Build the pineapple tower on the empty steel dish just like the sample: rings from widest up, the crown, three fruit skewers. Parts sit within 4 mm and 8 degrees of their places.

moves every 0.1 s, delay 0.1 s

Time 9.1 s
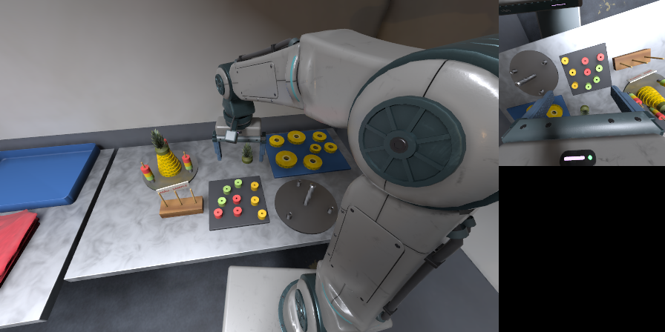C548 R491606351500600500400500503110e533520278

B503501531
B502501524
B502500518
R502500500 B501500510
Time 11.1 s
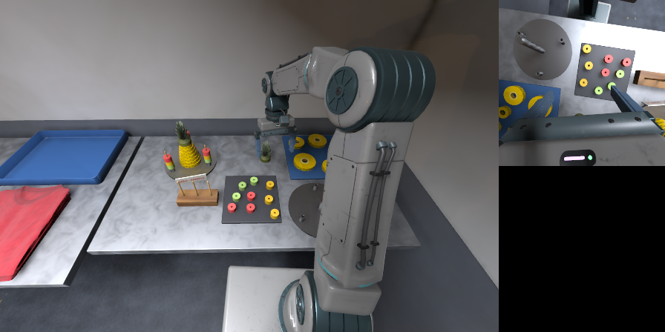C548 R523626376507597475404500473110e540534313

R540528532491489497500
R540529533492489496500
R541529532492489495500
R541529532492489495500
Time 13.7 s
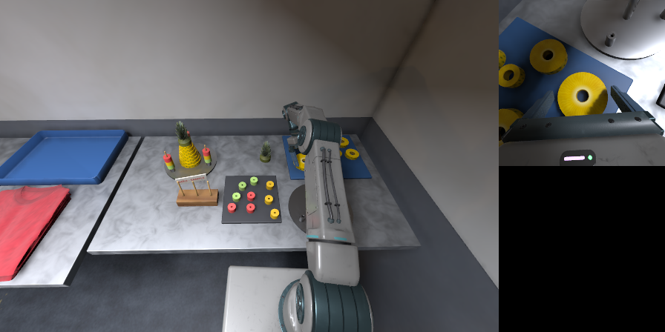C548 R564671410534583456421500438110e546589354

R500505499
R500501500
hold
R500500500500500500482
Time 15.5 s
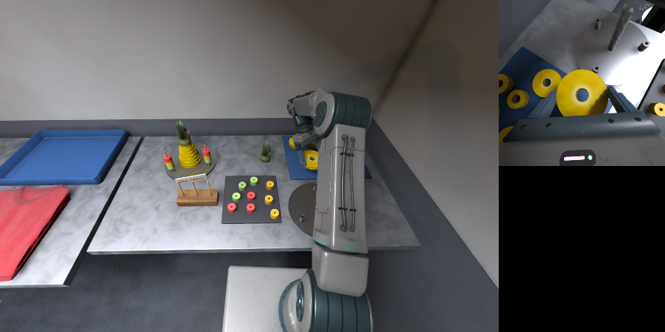C548 R566652393535583457422500438097e550561340

R504467452
R503471451
R503474449
R503479446
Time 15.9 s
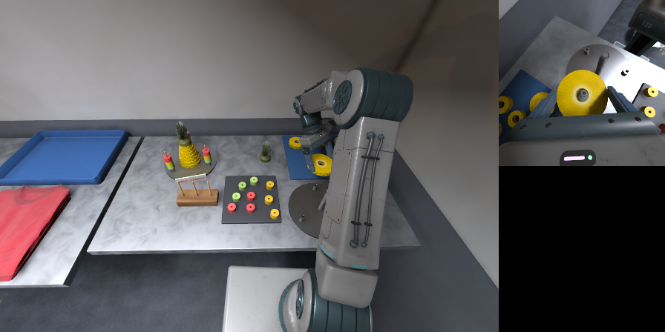C548 R567639374535583457422500438097e550543324

R503485447
R503494455
R503503466499501500504
R502511481
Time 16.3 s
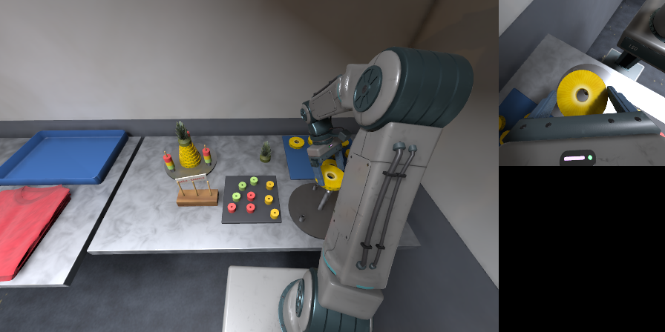C548 R568633354535583457422500438096e548531308

R501513492
R500512499
R500508500
R500505500
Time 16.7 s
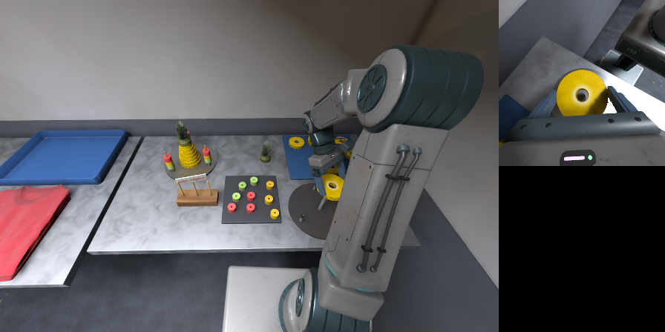C548 R569638348534583456421500438097e548531307

R500504500
hold
hold
hold
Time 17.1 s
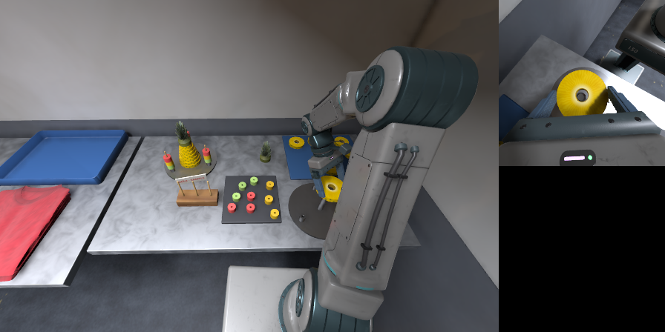C548 R569640348534583456421500438097e549532308

R500501502
R501504504
R501508504
R501512502
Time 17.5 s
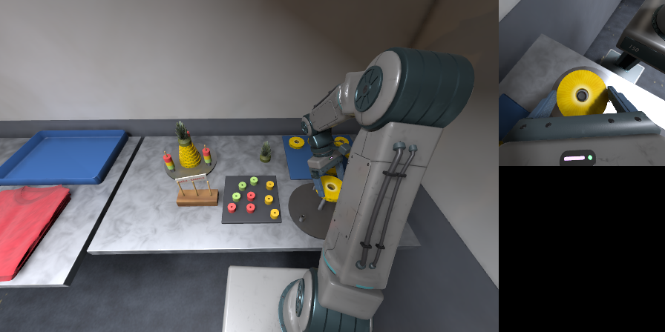C548 R569641349534583456421500438097e549532309

R500519500
R500527500
R500533500
R500536500
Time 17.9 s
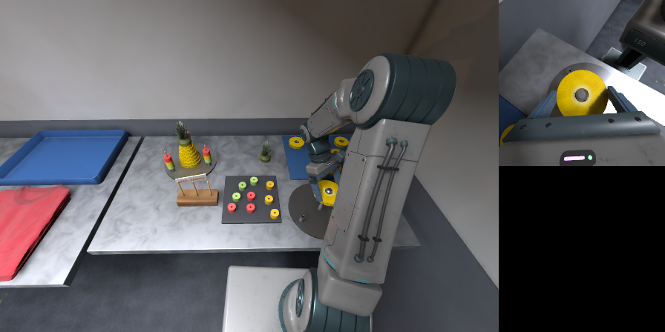C548 R569650349534583455421500439097e550535314

R500537500
R500537500
R500534500e506518520
R499529500
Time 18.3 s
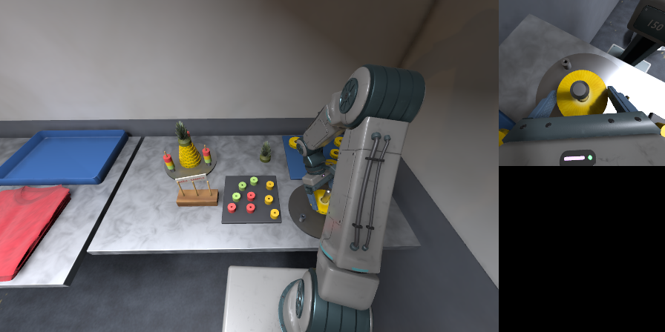C548 R569665349534583455421500439097e551543323

R500521500
R500513500
hold
R500501500
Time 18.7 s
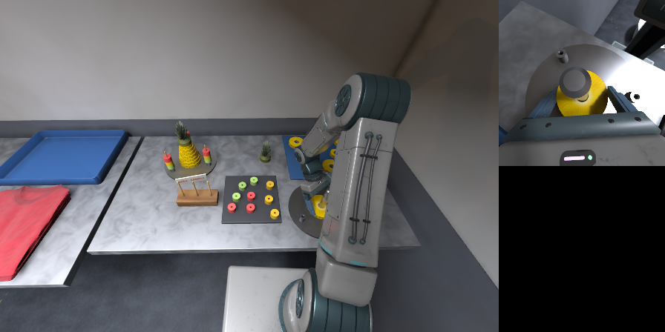C548 R569673349534583456421500439097e553548329

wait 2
R500500500500499500513
hold
R500500500500500500500
hold
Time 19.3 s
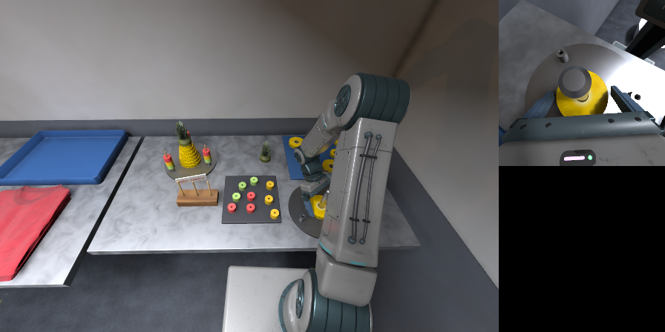C548 R569673349535583456422500438110e553548329

R499496501
R496490504
R495485508500499500500
R495484509500498500500
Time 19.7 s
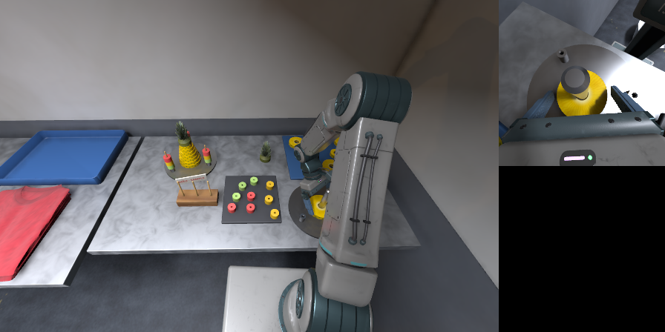C548 R568670350534583456421500438110e552548329

R497486514500494500500
R497490522500489500500
R497494531500484500500
R496497535500481500500
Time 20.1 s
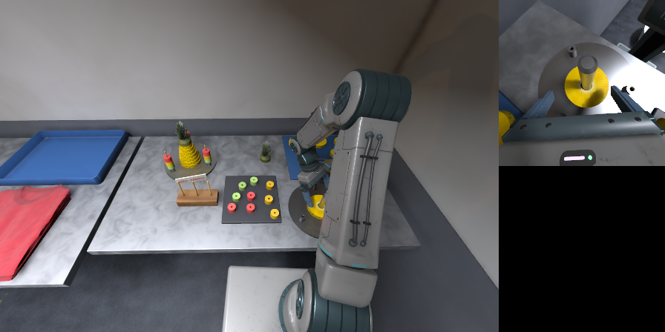C548 R567665358539583460429500430110e550546327

R497497537500480500500
R498497537500480500500
R499497537500481500500
R500497537500480500500
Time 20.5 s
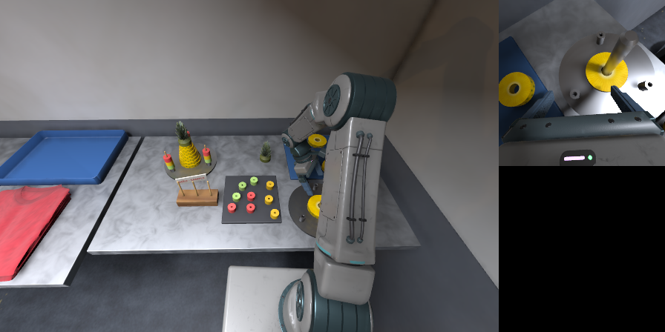C548 R566664372548583472451499413110e548549331

R501497537501480500500
R502497536501480500500
R503497535500480500500
R503497536500480500500
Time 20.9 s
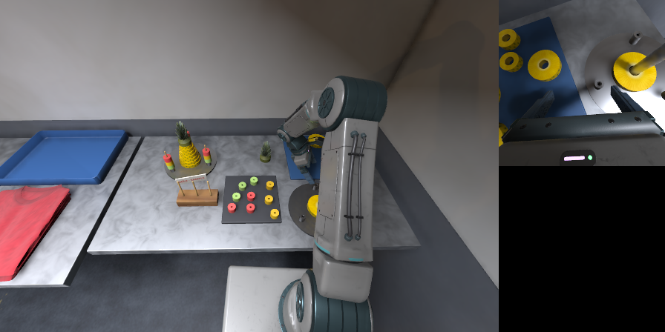C548 R566663387554583487476500403110e546551333

R505497536501480500500
R506497535501480500500e507506504
R508497535500480499500
R508497535500480500500
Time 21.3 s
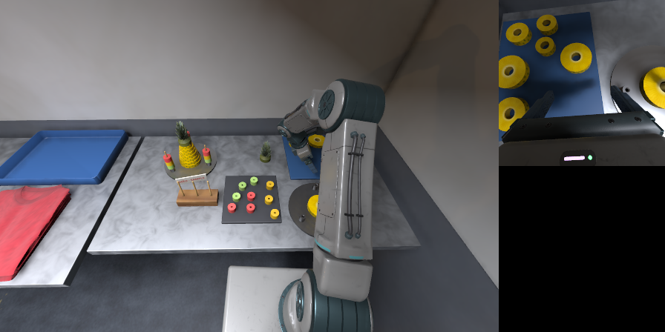C548 R568662402556583502504500400110e548554335

R508498535500480500500
R510497534501481500500
R511497534501480500500
R512497534501480500500
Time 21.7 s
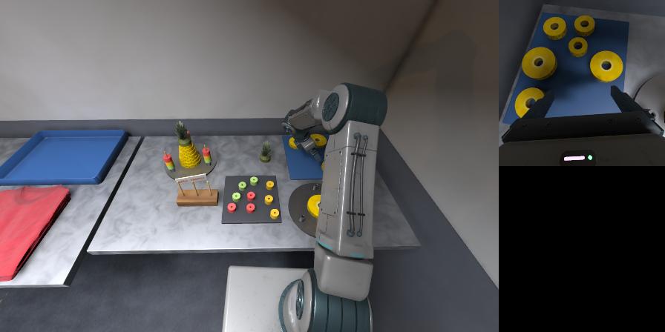C548 R571661416553583517531500405110e551557337

R513497533500480500500
R514497533500480500500
R515497533500480500500
R516498533501480500500
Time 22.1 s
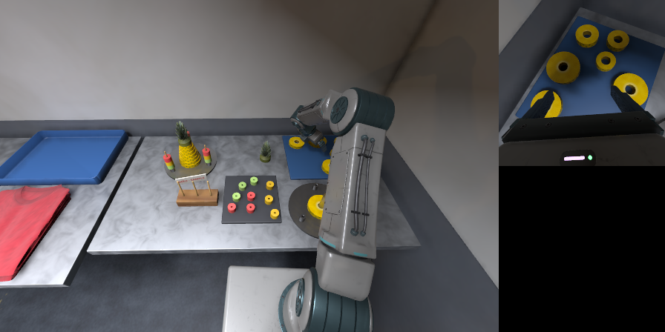C548 R577659430546583531557499418110e557560338

R517498533501480500500
R518499532500480501500
R517503529500482501500
R515509525500484500500
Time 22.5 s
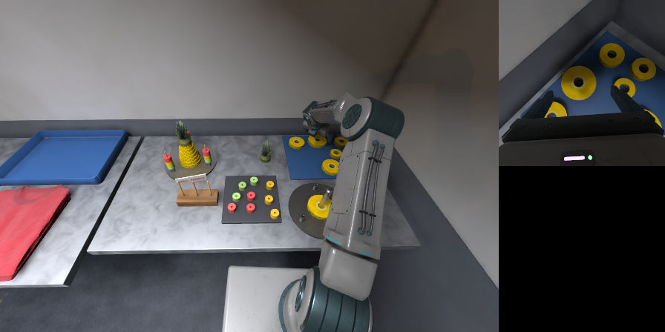C548 R584659443535583543577500436110e566567340

R510514518501489500500
R505516509501494500500
R501514503
R500510501
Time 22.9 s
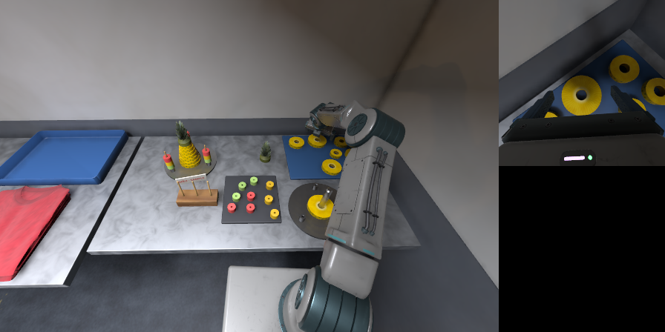C548 R587664449529583547585500447110e572575342

R500505501
hold
hold
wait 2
R500506501
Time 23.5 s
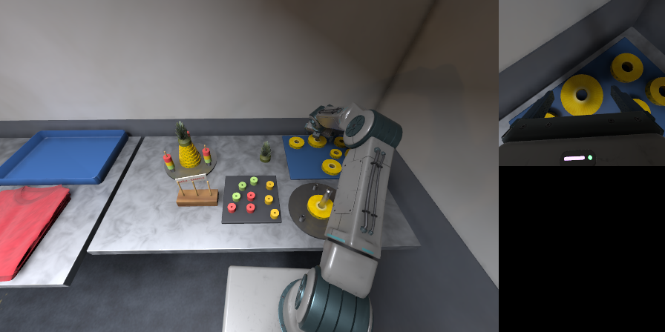C548 R587666449529583548585500447110e572577343

R500512503
R500517503
R500516501e502511504
R500510500
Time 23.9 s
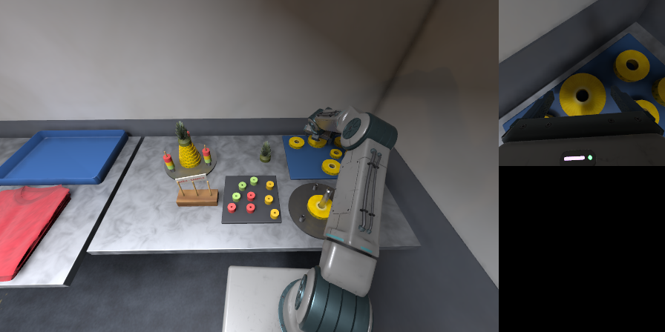C548 R587671450529583548585500447110e572580344

R500506500
hold
hold
hold
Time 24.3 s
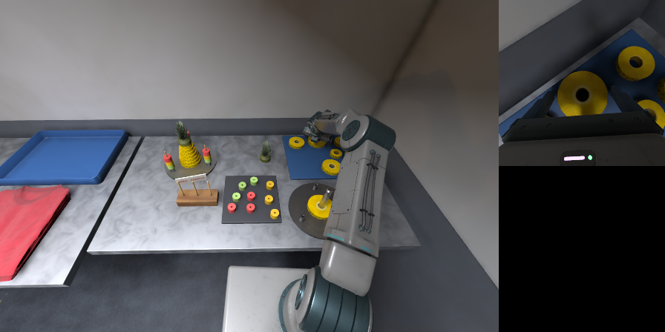C548 R587674450529583548585500447110e572582345

R500499500500500500474
hold
R500500500
hold
hold
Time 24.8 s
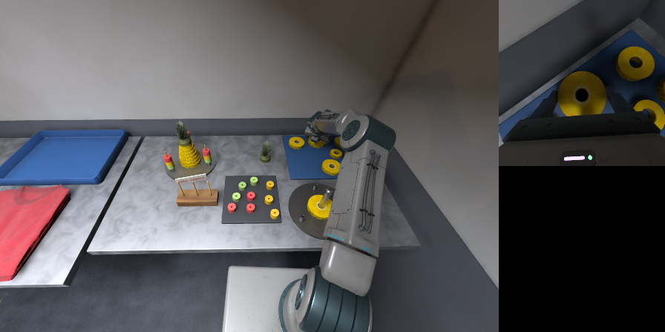C548 R587673450529583548585500447090e572582345

hold
R500494499
R500487497500501500490
R498479486500504500500
R495478473500508500500
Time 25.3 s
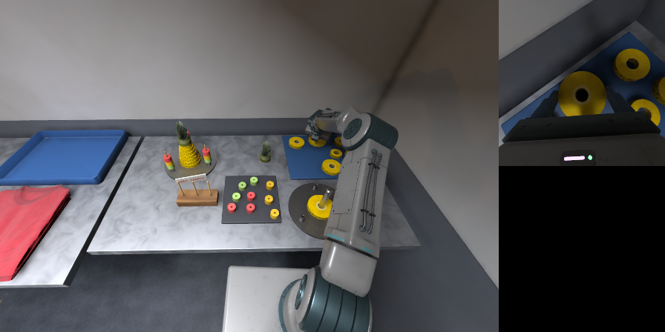C548 R587670449530583547584500446090e572580344

R493477460500512500500
R492478451500515500500
R491479446499516500500
R490480445499517500500
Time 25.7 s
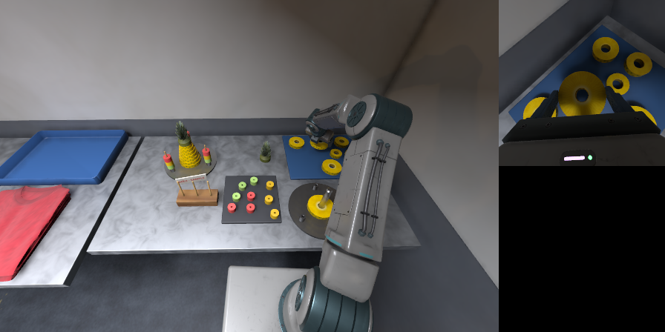C548 R584661433537583542574501433089e567563337

R490480446499517500500e483464475
R491480446500517500500
R491480445500517500500
R490481445499517500500
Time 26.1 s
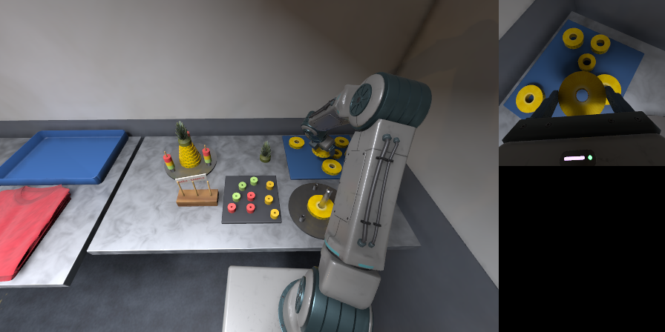C548 R581653411546583533557501418089e559548327

R489481446499517500500
R490480446499517500500
R490480445500517500500
R490480445500516500500
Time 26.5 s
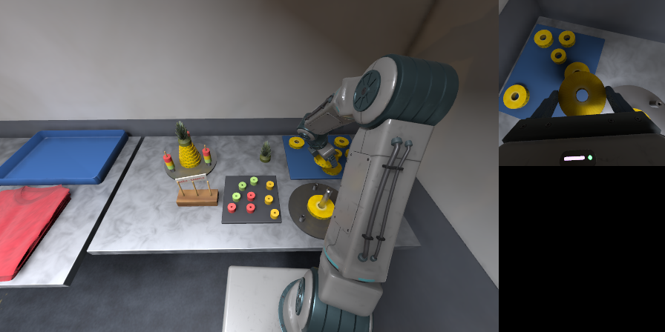C548 R577645389552583521537500407089e552536315

R490480445499516500500
R490480445499517500500
R490481446499517500500
R490484448499516500500
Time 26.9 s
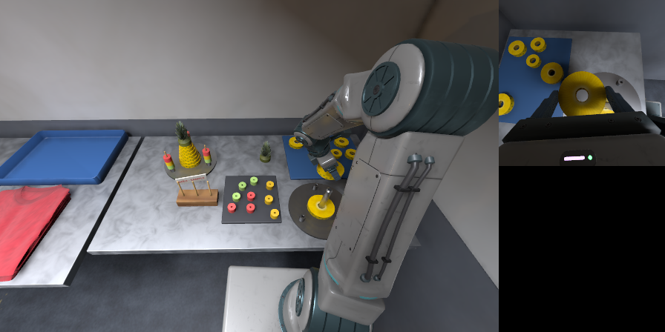C548 R573637367555583509515501401089e546528301

R492491456499514501500
R494500467500510501500
R496508482500506500500
R498512492
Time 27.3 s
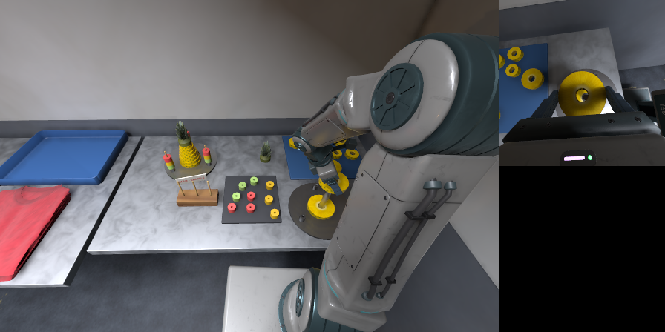C548 R570635351556583500498501400089e543523290

R499511499499501500500
R500508500
R500505500
R500504500
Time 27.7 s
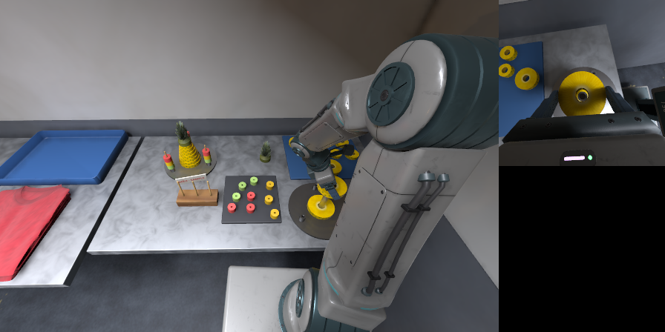C548 R570639350556583498497500400089e543524292

hold
hold
hold
R499504500
R499509500
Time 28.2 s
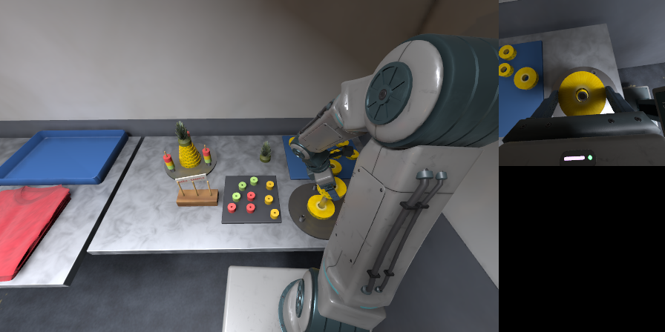C548 R570640350556583498497500400089e543525293

R500514500
R500517500
R500525500
R500532501e507514528
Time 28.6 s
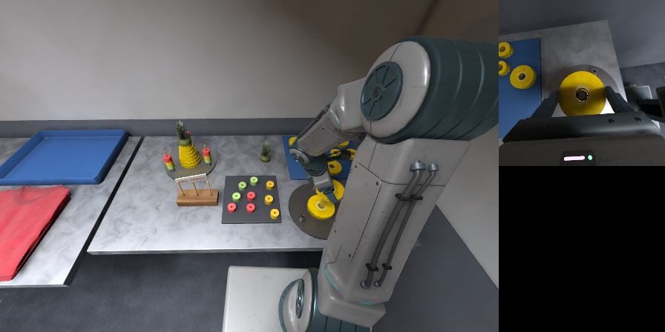C548 R570645350556583498497500400089e544526298

R500537500e508517533
R500537500
R499535500
R499531500
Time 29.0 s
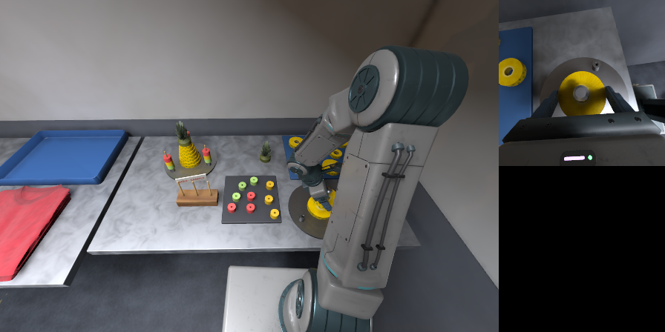C548 R570659350556583498497500400089e546533310

R500522500
R500513500
R500506500
hold
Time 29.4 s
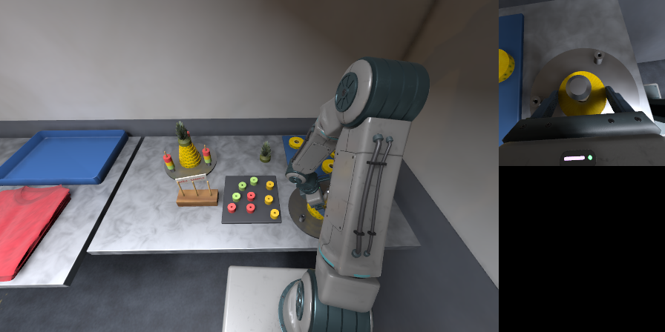C548 R570669350556583498497500400089e547538319

hold
R500500500501500500516
hold
hold
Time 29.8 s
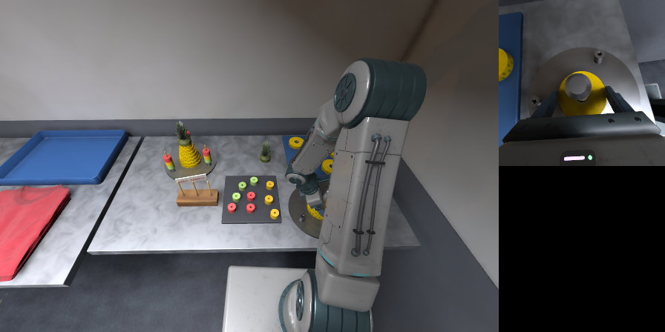C548 R570670350556583498497500400091e547539320

hold
R500499500
R497492500
R493483500
R493467500
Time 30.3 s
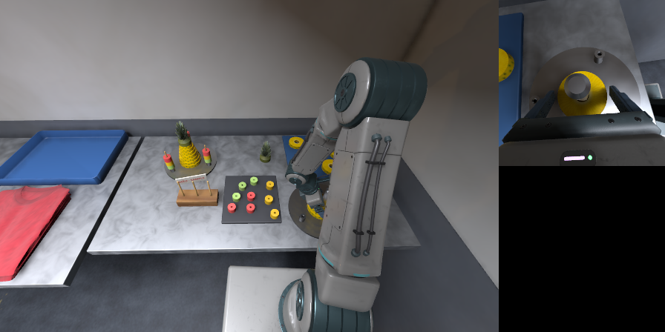C548 R569669350556583498497500400105e546538318

R495454502
R501446506
R505447512499500500495
R512455521
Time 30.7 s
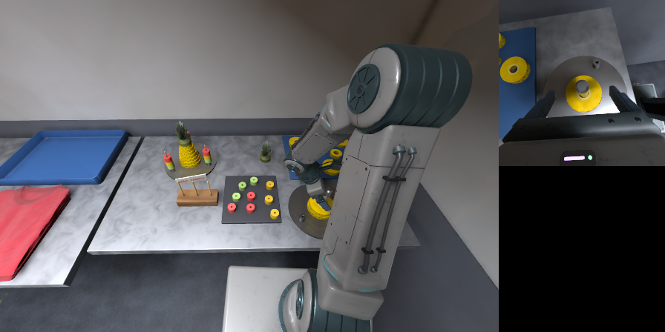C548 R567652352556583499497501400105e545529305

R517466531
R522482541
R525496548
R526508550
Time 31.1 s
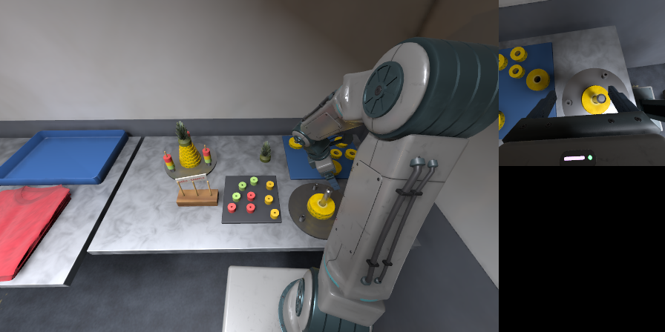C548 R574637363555583498497500400100e546528301

R526515549
R525521547
R524526546e518532539
R523531544e518536538
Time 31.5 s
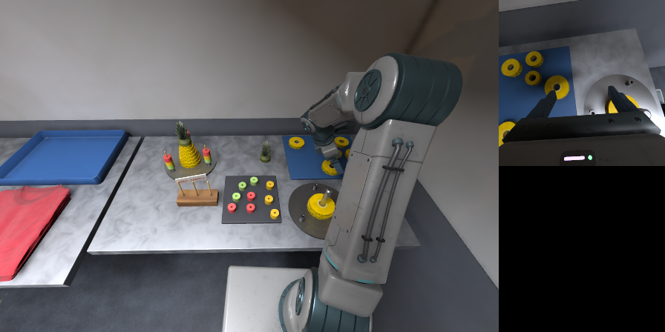C548 R584642383555583497497499400100e553537316

R522534542
R518536535
R514537527
R508531515
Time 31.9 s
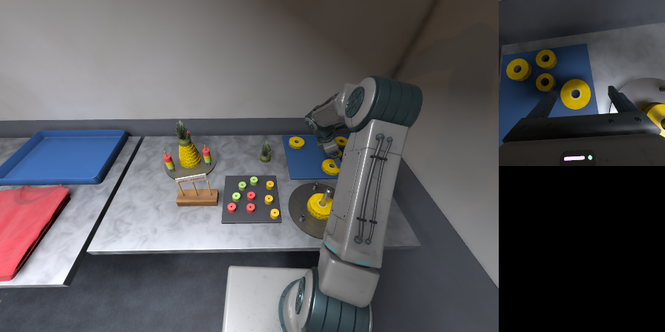C548 R592655399555583497496499400100e559552331

R502523506
R499513501
R500507500
R500504500
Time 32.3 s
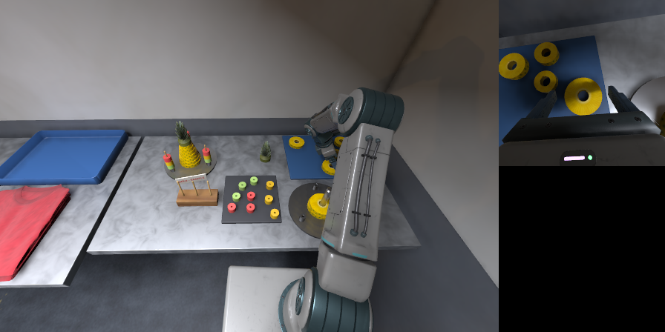C548 R594665403556583498496499400100e560559337

hold
hold
hold
R501506499
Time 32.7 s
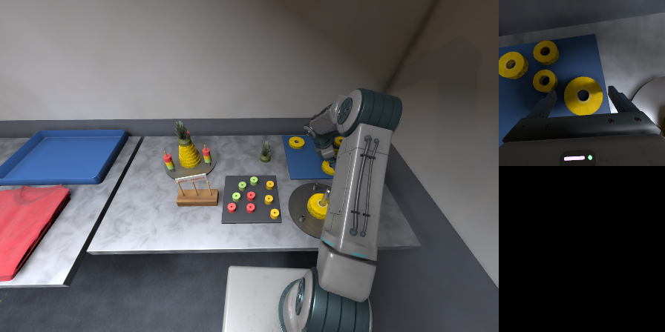C548 R594666403556583498497500400100e560560337

R501513498
R501517499
R500516500
R500511500
